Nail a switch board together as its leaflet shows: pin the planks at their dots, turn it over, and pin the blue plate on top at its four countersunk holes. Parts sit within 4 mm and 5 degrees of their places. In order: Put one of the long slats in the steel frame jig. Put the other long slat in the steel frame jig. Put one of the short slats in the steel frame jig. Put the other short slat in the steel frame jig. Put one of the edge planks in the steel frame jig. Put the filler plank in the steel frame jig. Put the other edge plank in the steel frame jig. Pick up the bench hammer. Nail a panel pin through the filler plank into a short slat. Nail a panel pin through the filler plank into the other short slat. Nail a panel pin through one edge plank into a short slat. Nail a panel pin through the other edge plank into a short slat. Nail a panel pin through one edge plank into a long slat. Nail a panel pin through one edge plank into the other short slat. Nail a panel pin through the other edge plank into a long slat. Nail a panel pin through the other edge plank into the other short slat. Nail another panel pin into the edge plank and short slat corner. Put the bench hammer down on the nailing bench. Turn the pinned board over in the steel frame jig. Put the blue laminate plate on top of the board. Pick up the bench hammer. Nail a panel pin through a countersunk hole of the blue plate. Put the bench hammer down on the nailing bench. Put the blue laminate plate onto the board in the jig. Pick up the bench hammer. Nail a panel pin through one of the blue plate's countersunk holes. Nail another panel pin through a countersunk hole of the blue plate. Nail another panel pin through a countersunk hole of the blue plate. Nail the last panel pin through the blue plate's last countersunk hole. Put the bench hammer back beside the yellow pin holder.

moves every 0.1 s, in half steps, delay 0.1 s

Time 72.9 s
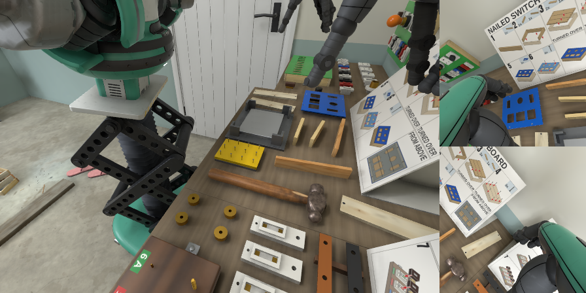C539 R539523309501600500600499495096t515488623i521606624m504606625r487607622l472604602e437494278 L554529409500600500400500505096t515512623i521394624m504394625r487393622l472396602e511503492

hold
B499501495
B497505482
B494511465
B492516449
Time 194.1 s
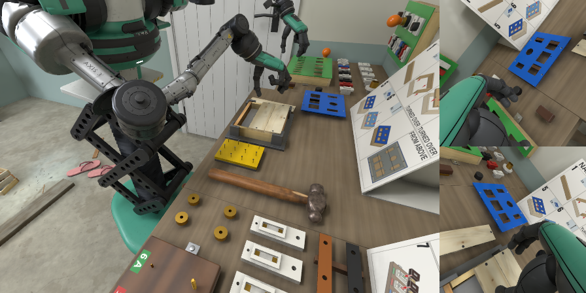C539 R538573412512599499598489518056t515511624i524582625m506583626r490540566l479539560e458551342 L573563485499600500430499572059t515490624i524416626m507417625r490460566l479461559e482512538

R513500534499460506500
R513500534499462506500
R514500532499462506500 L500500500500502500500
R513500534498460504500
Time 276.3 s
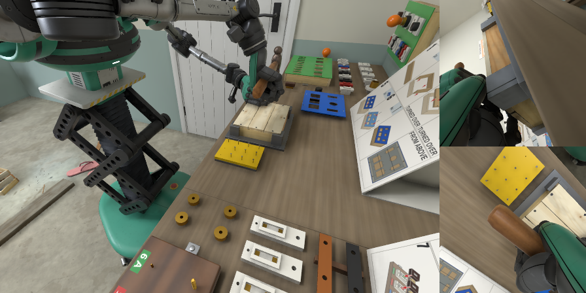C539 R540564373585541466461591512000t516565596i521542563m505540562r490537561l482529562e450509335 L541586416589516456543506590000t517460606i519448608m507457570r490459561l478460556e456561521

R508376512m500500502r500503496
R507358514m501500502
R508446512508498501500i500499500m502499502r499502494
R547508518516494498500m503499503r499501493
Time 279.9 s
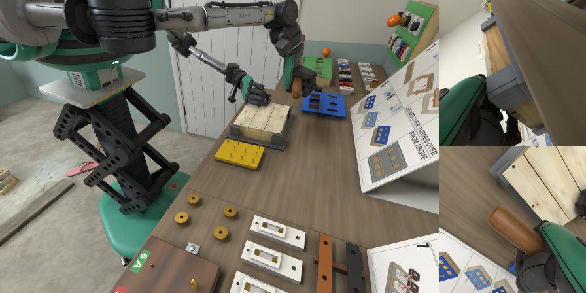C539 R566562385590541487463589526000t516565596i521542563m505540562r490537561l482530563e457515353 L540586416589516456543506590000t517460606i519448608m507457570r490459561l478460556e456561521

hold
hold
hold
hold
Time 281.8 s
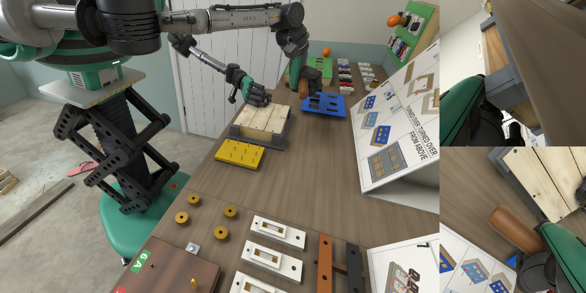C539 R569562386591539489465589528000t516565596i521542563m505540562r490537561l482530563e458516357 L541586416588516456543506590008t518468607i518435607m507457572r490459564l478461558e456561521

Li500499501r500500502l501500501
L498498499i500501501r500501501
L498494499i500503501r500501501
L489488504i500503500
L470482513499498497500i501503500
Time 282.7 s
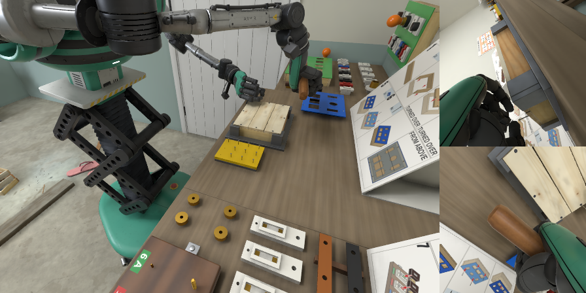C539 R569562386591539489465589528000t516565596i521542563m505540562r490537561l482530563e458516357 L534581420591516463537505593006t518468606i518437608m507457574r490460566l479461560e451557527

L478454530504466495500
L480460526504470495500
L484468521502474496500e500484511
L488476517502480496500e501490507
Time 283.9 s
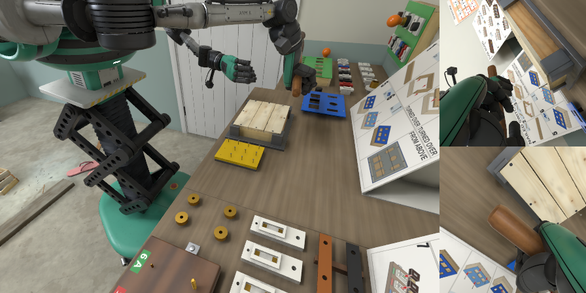C539 R562559385590540484464590525000t516565596i521542563m505540562r490537561l482530563e456512349 L529569430599513494506500600005t518468606i518438608m507457574r490460566l479461560e448549533

R388460471484520511500
R412468477490516509500
R449480487495510507500
R479514489495506507500e500492500
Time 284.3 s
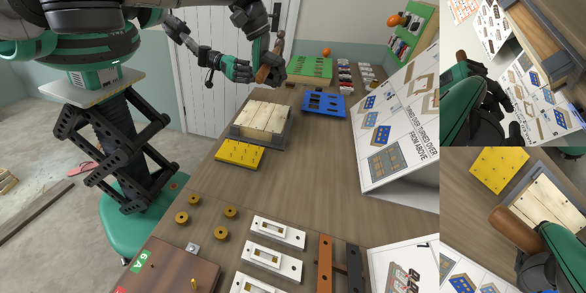C539 R540552378585543468461590518000t516565596i521542563m505540562r490537561l482530563e450504337 L529569430599513494506500600005t518468606i518438608m507457574r490460566l479461560e448550533

R491634461467502521500e525540537
R488714438446500529500e536578562
R493568482487500510500i500500501m500500501r500502498
R506368537540500483500m500501502r499503497
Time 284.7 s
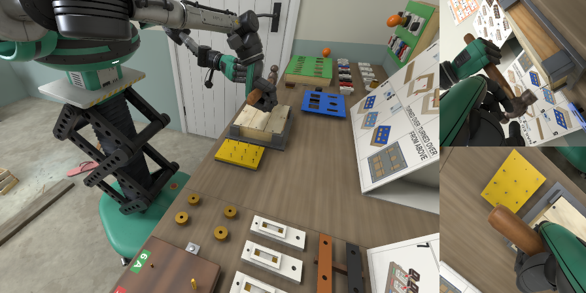C539 R536574371579544456451587499000t516565596i521542563m505540562r491536560l482529562e454511342 L529569430599513494506500600005t518468606i518438608m507457574r490460566l479461560e448550533

R499442513516500494500r499503497
R487620466469498517500i500501500m502500502r498502496e524552545
R495562487490500509500m503499503r498502495e511518516
R512374538536500483500i500500499r498501493
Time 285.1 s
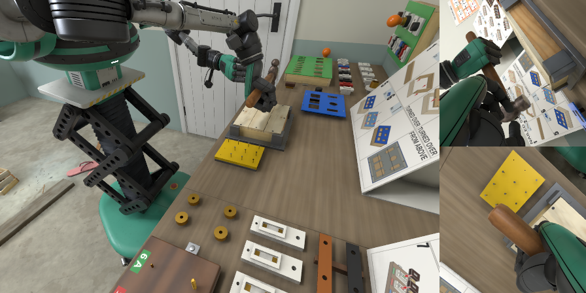C539 R535574371578545457450587500000t516565595i521542563m505541563r490537561l483529562e453511342 L528568430599512494506500600005t518468606i518438608m507457574r490460566l479461560e448550533

R503446512514500493500i500499500m503498503r499501492
R487620466469498517500m500499502r501501496
R492560483490500509500r501502495e510524513
R510374537536500483500i500499501r501502495e481450463
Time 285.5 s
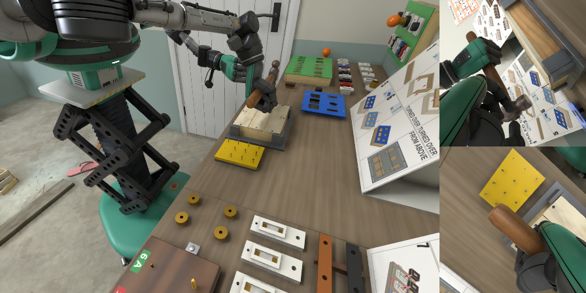C539 R536575371578545457450587500000t516565596i521542563m505540562r490536561l482529562e454511342 L528568430599512494506500600005t518468606i518438608m507457574r490460566l479461560e449550533

R503446512512500492500m502499502e495476487
R487624466469498517500m503497503r500501493e524554545
R492562483490498509500i500498500r499501493
R509374534536500483500i500501500m500500501r499502498
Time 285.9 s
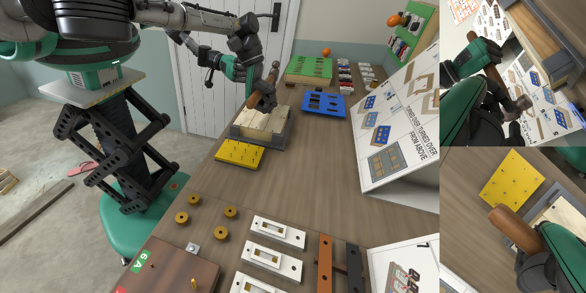C539 R536575371578545457450587500000t516565596i521542563m505540563r491536561l483529562e454511342 L528568430599512494506500600005t518468606i518438608m507457574r490460566l479461560e449550533

R503446512512500492500r497503497
R488622467467498516500i500501500m501500502l502500498e523550547
R491562485488498508500m502499502r497502496
R509374534536500483500i500499500m503499503r498502494
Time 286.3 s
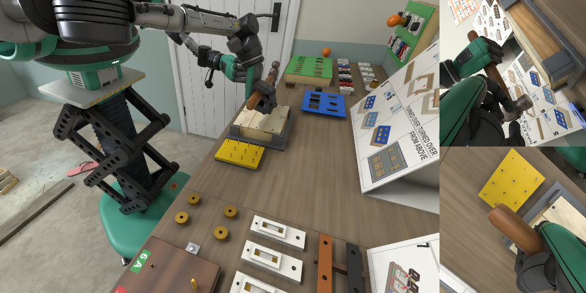C539 R536576371578545457450587500000t516565595i521542563m505541563r490537561l482529562e454512342 L528568430599512494506500600005t518468606i518438608m507457574r490460566l479461560e448550533

R504448511514500493500m503499503r498501493e497478488
R489624465469498517500i500498500m503498503r500501492e525552548
R492562483488500508500i500499500m500500502r502502496
R510356542539500480500m500499502r502503496
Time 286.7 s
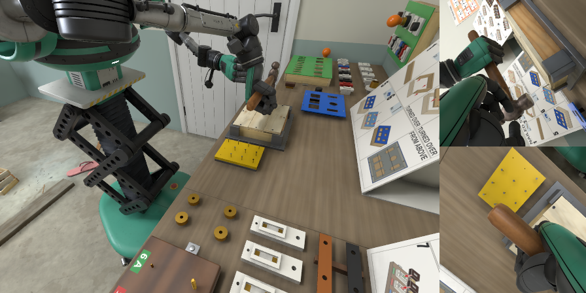C539 R536576371578545457450587500000t516565595i521542563m505540562r489536561l482529561e454511342 L528568430599512494506500600005t518468606i518438608m507457574r490460566l479461560e449550533

R507332544543500477500r502503495
R505440518519498491500m501498502r501502494
R545522511512492499500m502497503r500501493
R602518527523484493500m503497503r498501492e526526546
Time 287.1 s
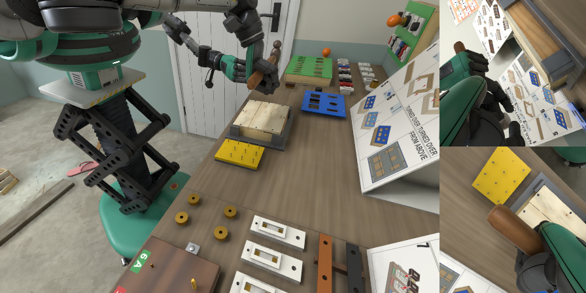C539 R537558377582544464458590515000t515565595i521542563m505541563r492537561l483530562e451505337 L529568430599513494506500600005t518468606i518438608m507457574r490460566l479461560e449550533

R626510537533480488500
R619506537533480488500
R593502532529482489500m500500502r499501498 L496498500
R567498523522486490500m500499502r499502496
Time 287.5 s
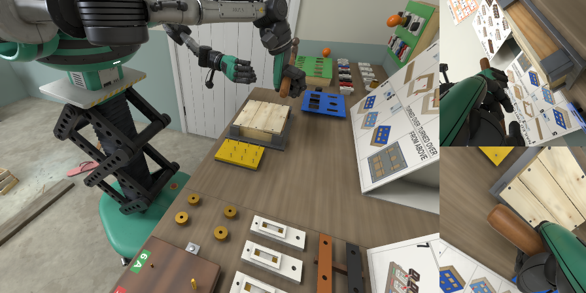C539 R560562383588544481461589523000t516565595i521542563m505540562r491537561l483530562e456512350 L529569430599513494506500600005t518468606i518438608m507457574r490460566l479461560e449550533

R534498513i500501500
R512498503510496498500m501498503r499502494
Rm502497503r498501493
Ri500499500m503497503r498501492
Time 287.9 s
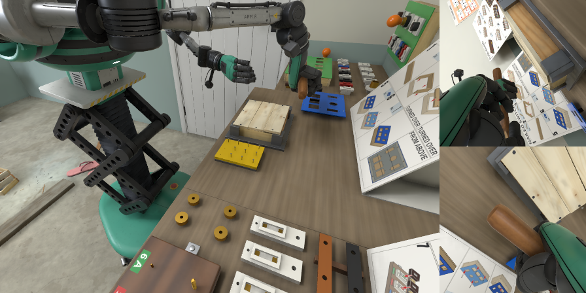C539 R569562387590541489463589528000t516565595i520542563m505541563r490537561l483530562e458515358 L529569430599513494506500600005t518468606i518438608m507457574r490460566l479461560e448550533

Rm504497503
hold
hold
R496496500
hold
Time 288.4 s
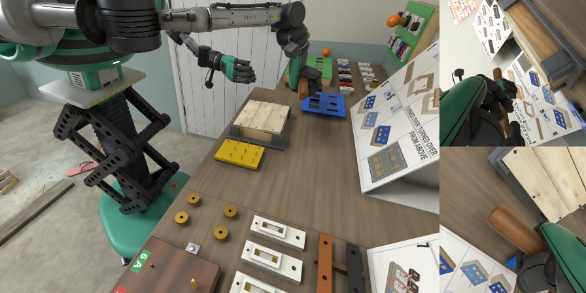C539 R569562386591541490463589528000t516565596i520542563m506540562r490537561l482530562e458515358 L529569430599513494506500600005t518468606i518438608m507457574r490460566l479461560e448550533

hold
hold
hold
R461496489496506505500
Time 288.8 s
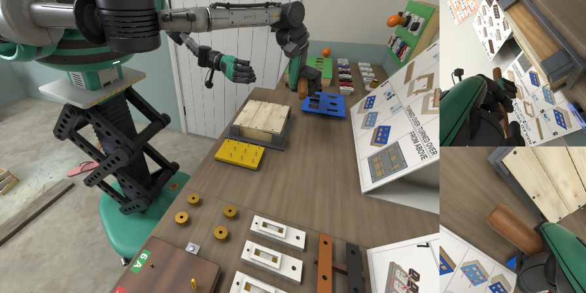C539 R569562386591541490463589528000t516565595i520542563m506540562r490537561l482530562e458515357 L529569430599513494506500600005t518468606i518438608m507457574r490460566l479461560e448550533

R419494476484514506500
R387492464476518509500
R378490460474520510500e474456430
R389490465478518510500
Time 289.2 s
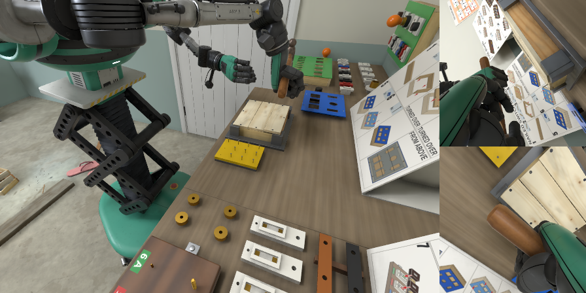C539 R553561381588542476462591518000t516565595i520542563m506540562r490537561l482530562e455511346 L529569430599513494506500600005t518468606i518438608m507457574r490460566l479461560e448550533

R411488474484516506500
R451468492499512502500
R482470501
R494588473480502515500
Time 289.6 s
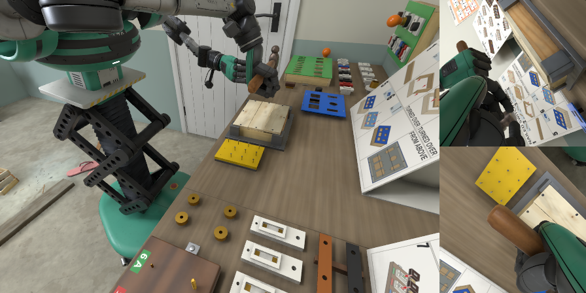C539 R538557377584540464461591512000t516565595i520542563m506540562r490537561l482530562e451505337 L529569430599513494506500600005t518468606i518438608m507457574r490460566l479461560e448550533

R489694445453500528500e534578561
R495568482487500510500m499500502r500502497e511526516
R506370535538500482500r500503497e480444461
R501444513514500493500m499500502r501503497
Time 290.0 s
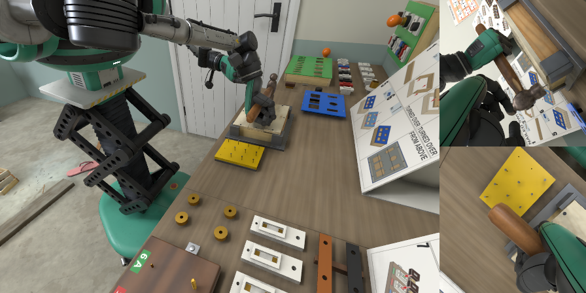C539 R537572373581542459454589502000t515565595i521542563m505541562r490537561l482529562e454512342 L529569430599513494506500600005t518468606i518438608m507457574r490460566l479461560e448550533

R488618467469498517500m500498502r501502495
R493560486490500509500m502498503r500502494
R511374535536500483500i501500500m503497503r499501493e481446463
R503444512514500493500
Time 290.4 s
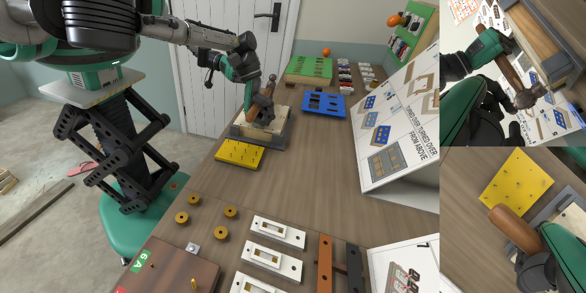C539 R537572373581542459454589502000t515565595i521542563m505540563r491537561l483530562e453512342 L529569430599513494506500600005t518468606i518438608m507457574r490460566l479461560e448550533

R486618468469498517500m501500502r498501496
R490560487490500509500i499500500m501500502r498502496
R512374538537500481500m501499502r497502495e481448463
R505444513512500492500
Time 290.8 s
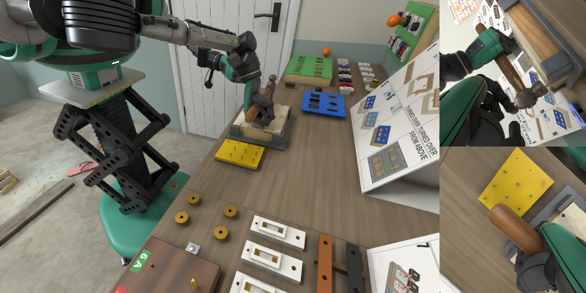C539 R537572373581543459454589502000t515565595i521542563m505541562r490537561l482530562e453512342 L529569430599513494506500600005t518468606i518438608m507457574r490460566l479461560e448550533

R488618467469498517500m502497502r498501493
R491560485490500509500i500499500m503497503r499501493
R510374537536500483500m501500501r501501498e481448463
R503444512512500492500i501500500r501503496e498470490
